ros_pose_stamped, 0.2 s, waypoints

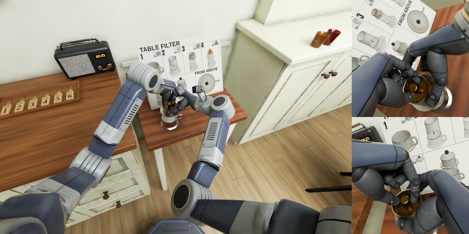R 577 22 122, -3 82 -57, 100 4 0, 52, tips 15 13 124, 24 79 125, 6 80 125, -10 43 56, -22 42 51. L 578 26 142, 0 0 -100, -91 42 0, 1, tips 2 -35 124, 29 -57 125, 7 -45 69, -10 -41 63, -22 -40 56. Base. Camera 110 0 631, 62 -1 -78, -1 -100 0
right_pose: {position: {x: 0.5768, y: 0.0223, z: 0.1217}, orientation: {x: -0.614, y: -0.638, z: -0.324, w: 0.334}}
right_gripper: {position: 0.0515}
right_thumb: {thumb_x: 0.0146, thumb_y: 0.0132, thumb_z: 0.1244}
right_index: {index_x: 0.0237, index_y: 0.0793, index_z: 0.1254}
right_middle: {middle_x: 0.0060, middle_y: 0.0802, middle_z: 0.1249}
right_ring: {ring_x: -0.0100, ring_y: 0.0431, ring_z: 0.0559}
right_little: {little_x: -0.0217, little_y: 0.0416, little_z: 0.0512}
left_pose: {position: {x: 0.5778, y: 0.0257, z: 0.1419}, orientation: {x: -0.538, y: 0.843, z: 0.000, w: 0.001}}
left_gripper: {position: 0.0009}
left_thumb: {thumb_x: 0.0017, thumb_y: -0.0352, thumb_z: 0.1242}
left_index: {index_x: 0.0287, index_y: -0.0571, index_z: 0.1254}
left_middle: {middle_x: 0.0067, middle_y: -0.0451, middle_z: 0.0695}
left_ring: {ring_x: -0.0097, ring_y: -0.0409, ring_z: 0.0629}
left_little: {little_x: -0.0217, little_y: -0.0399, little_z: 0.0561}
base: {forward: 0.0000, left: 0.0000, turn_left: 0.000}

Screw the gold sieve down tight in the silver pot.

right_pose: {position: {x: 0.5768, y: 0.0222, z: 0.1215}, orientation: {x: -0.614, y: -0.639, z: -0.323, w: 0.333}}
right_gripper: {position: 0.0369}
right_thumb: {thumb_x: 0.0174, thumb_y: 0.0512, thumb_z: 0.1135}
right_index: {index_x: 0.0218, index_y: 0.0591, index_z: 0.1216}
right_middle: {middle_x: 0.0053, middle_y: 0.0597, middle_z: 0.1192}
right_ring: {ring_x: -0.0101, ring_y: 0.0434, ring_z: 0.0557}
right_little: {little_x: -0.0213, little_y: 0.0416, little_z: 0.0512}
left_pose: {position: {x: 0.5777, y: 0.0255, z: 0.1420}, orientation: {x: -0.537, y: 0.843, z: 0.000, w: 0.000}}
left_gripper: {position: 0.0105}
left_thumb: {thumb_x: 0.0110, thumb_y: -0.0280, thumb_z: 0.1243}
left_index: {index_x: 0.0195, index_y: -0.0637, index_z: 0.1255}
left_middle: {middle_x: 0.0066, middle_y: -0.0451, middle_z: 0.0688}
left_ring: {ring_x: -0.0097, ring_y: -0.0410, ring_z: 0.0626}
left_little: {little_x: -0.0214, little_y: -0.0399, little_z: 0.0561}
